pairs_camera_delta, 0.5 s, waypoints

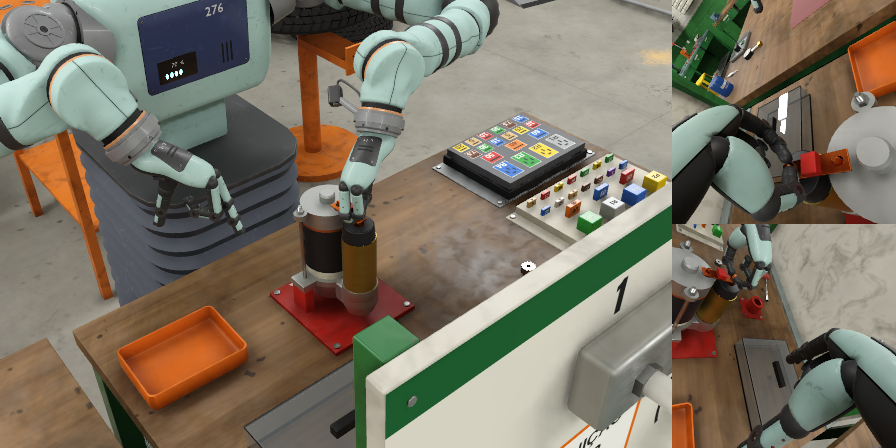R -160 -1 904, 4 80 60, 98 9 -18, 60, tips 13 -11 103, 13 88 104, 5 37 63. L 30 -8 1025, 4 80 60, 35 -58 74, 0, tips 14 -29 91, 17 -46 92, 6 -37 55. Base. Camera 795, -3 -80 -60

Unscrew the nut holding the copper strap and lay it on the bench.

R: position x=+1 y=+0 z=+0 rotation rx=+0.0 ry=-0.1 rz=+0.1 grip=-1 thumb thumb_x=+0 thumb_y=+0 thumb_z=+0 index index_x=+0 index_y=+1 index_z=+0 middle middle_x=+0 middle_y=+0 middle_z=+0 | L: position x=+1 y=+1 z=+0 rotation rx=-0.4 ry=-1.8 rz=-0.9 grip=+6 thumb thumb_x=+0 thumb_y=+3 thumb_z=+0 index index_x=+1 index_y=-5 index_z=+0 middle middle_x=+0 middle_y=+0 middle_z=+3 | base forward=+0 left=+0 turn_left=+0.0
